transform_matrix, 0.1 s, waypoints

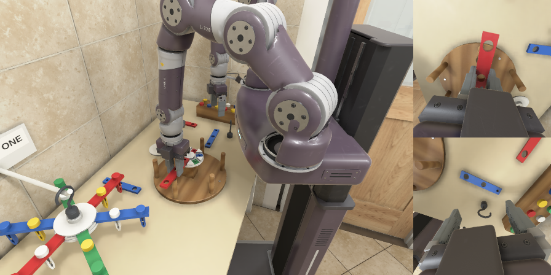R 193 -372 965, 0 0 -100, 29 -96 0, 94. L 342 -14 915, -1 1 -100, 91 -41 -1, 25. Base. Camera 235 596 1465, 0 -83 -56, -100 -1 1
right matrix: 0.957 0.290 -0.003 0.193 0.290 -0.957 0.002 -0.372 -0.003 -0.003 -1.000 0.965; gripper: 0.094
left matrix: 0.406 0.914 -0.009 0.342 0.914 -0.406 0.009 -0.014 0.004 -0.011 -1.000 0.915; gripper: 0.025
base: 0.000 0.000 0.000

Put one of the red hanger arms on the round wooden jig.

right matrix: 0.957 0.290 -0.001 0.193 0.290 -0.957 0.002 -0.372 0.000 -0.003 -1.000 0.965
left matrix: 0.406 0.914 -0.006 0.343 0.914 -0.406 0.007 -0.015 0.004 -0.008 -1.000 0.916; gripper: 0.015
base: 0.001 0.000 0.000
